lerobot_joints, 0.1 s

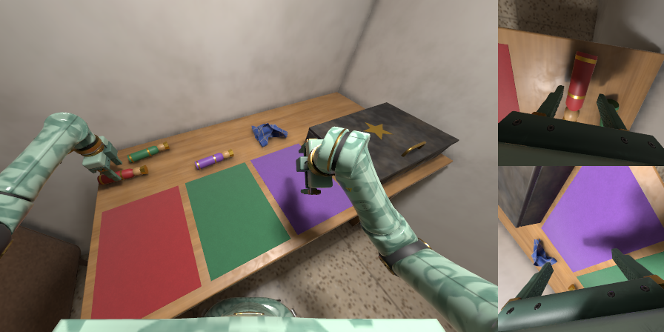R joints 39 21 -32 131 125 164 59, 474 -163 142, 50 -1 -87, -87 0 -50, 110. L joints 51 50 -28 72 90 -112 -31, 552 487 47, 11 4 -99, 94 33 11, 62. Torso joints 276. Base. Head 0 50. Camera 169 0 527, 64 0 -77, 0 -100 0
{"right_j1.pos": 39.2, "right_j2.pos": 20.7, "right_j3.pos": -31.9, "right_j4.pos": 130.9, "right_j5.pos": 124.8, "right_j6.pos": 163.9, "right_j7.pos": 58.8, "right_grip.pos": 100, "left_j1.pos": 50.9, "left_j2.pos": 49.7, "left_j3.pos": -28.2, "left_j4.pos": 72.0, "left_j5.pos": 89.8, "left_j6.pos": -112.2, "left_j7.pos": -30.7, "left_grip.pos": 57, "t1.pos": 276.3, "forward.pos": 0.0, "left.pos": 0.0, "turn_left.pos": 0.0, "pan.pos": -0.1, "tilt.pos": 50.0}

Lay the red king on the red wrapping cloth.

{"right_j1.pos": 39.2, "right_j2.pos": 20.6, "right_j3.pos": -31.9, "right_j4.pos": 130.8, "right_j5.pos": 124.8, "right_j6.pos": 163.9, "right_j7.pos": 58.8, "right_grip.pos": 100, "left_j1.pos": 49.9, "left_j2.pos": 48.6, "left_j3.pos": -28.3, "left_j4.pos": 70.0, "left_j5.pos": 86.8, "left_j6.pos": -108.7, "left_j7.pos": -33.3, "left_grip.pos": 57, "t1.pos": 276.3, "forward.pos": 0.1, "left.pos": -0.1, "turn_left.pos": 0.0, "pan.pos": -0.2, "tilt.pos": 50.0}
